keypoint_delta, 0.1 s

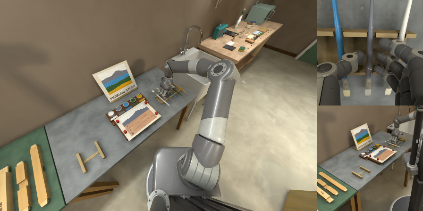R 64 734 655, -6 100 -5, -75 -8 -66, 21, tips 0 -23 175, 30 25 178, 0 21 178, -30 21 177. Base. Camera 777, 0 81 58, 100 0 0

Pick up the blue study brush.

R502484502503501503497500497t500500500i500500501m500500500r500501501 B500500500
